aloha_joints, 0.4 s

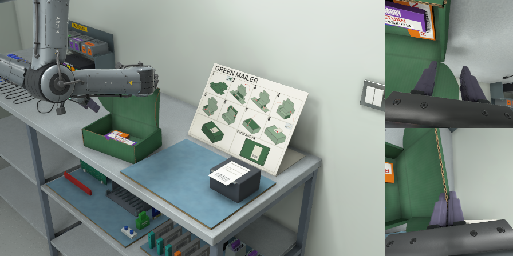R joints -24 5 13 104 -49 -15 109, 406 -179 1103, 69 55 -47, 54 3 84, 6. L joints -12 9 -56 87 46 -34 14, 334 37 982, 66 -2 -75, 2 100 -1, 45. Torso joints 767. Base. Camera -709 -1158 1701, 73 51 -47, 57 -82 1
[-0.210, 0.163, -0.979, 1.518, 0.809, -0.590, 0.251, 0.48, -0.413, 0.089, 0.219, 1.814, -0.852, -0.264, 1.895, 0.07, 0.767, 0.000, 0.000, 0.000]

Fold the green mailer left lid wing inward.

[-0.183, 0.296, -0.879, 1.721, 0.593, -0.759, 0.255, 0.48, -0.413, 0.088, 0.219, 1.814, -0.851, -0.264, 1.893, 0.00, 0.767, 0.000, 0.000, 0.000]
